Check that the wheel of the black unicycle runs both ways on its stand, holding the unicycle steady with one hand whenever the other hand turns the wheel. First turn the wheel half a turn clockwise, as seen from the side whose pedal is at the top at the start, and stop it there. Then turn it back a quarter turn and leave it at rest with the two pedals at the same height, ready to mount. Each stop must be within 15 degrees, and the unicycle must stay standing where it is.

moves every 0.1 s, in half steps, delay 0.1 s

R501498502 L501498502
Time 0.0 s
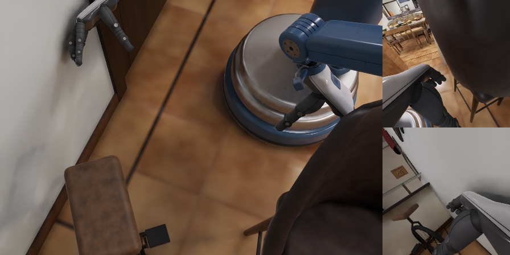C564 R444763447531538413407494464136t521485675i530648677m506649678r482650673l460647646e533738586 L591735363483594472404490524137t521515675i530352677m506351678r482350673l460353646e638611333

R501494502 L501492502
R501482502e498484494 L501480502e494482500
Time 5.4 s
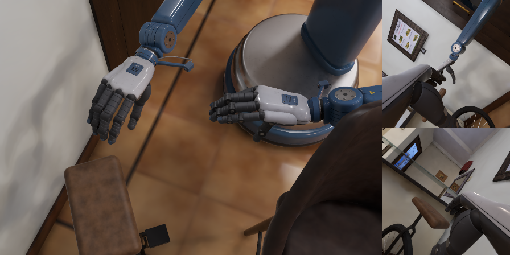C564 R466747371470570436470429437110t522501676i529633678m506633678r483633672l460635652e541714527 L542748374437576486577562486137t521516675i530351677m506351678r482350673l460353646e708689385

L454542432529448512500e447556517
L454544432529446512500e441552513
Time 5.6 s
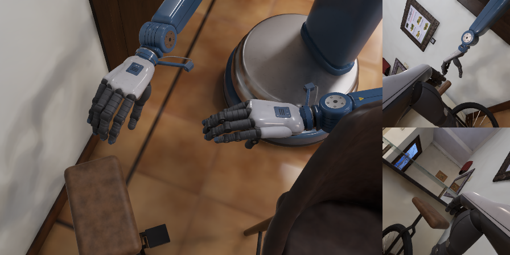C564 R466746371470570436470429437110t522501676i529633678m506633678r483633672l460635652e542714527 L537753367436575484575565506137t521516675i530351677m506351678r482350673l460353646e704695388

L454544434527446513500e435558522
L456544438526446511500
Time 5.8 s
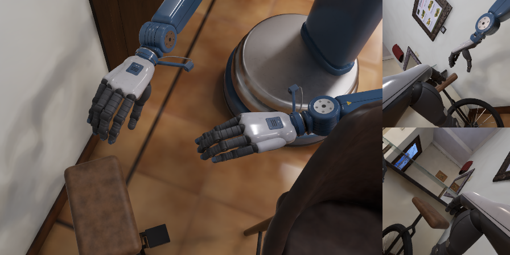C564 R466747371470570436470429437110t522501676i529633678m506633678r483633672l460635652e542714527 L533757360436574480570567526137t521516675i530351677m506351678r482350673l460353646e698700389

L457540440525446509500
L460538443525448507500
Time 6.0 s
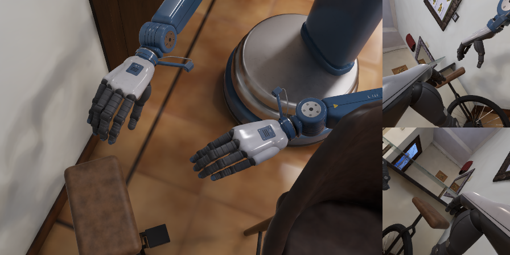C564 R466746371470570436470429437110t522501676i529633678m506633678r483633672l460635652e542714527 L528762353438574476561565544137t521516675i530351677m506351678r482350673l460353646e691706393

L464534452522452506500
L468528459519456505500e424552541
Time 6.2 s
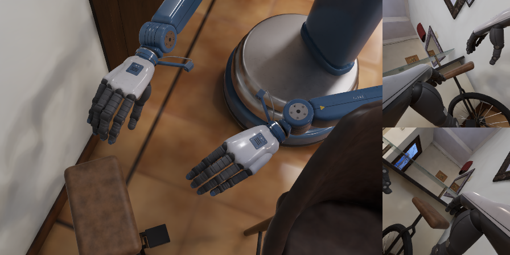C564 R466747371470570436470429437110t522501676i529633678m506633678r483633672l460635652e542714527 L524766347440575473551562559137t521516675i530351677m506351678r482350673l460353646e683712397

L473522465516462502500
L480518471513468501500
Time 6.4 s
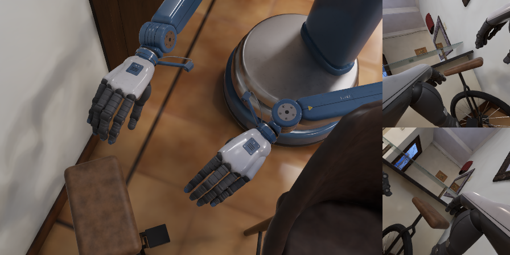C564 R466747371470570436470429437110t522501676i529633678m506633678r483633672l460635652e542714527 L521768343443576470541559570137t521516675i530351677m506351678r482350673l460353646e677716401

L486512482509476501500
L489508489506484500500
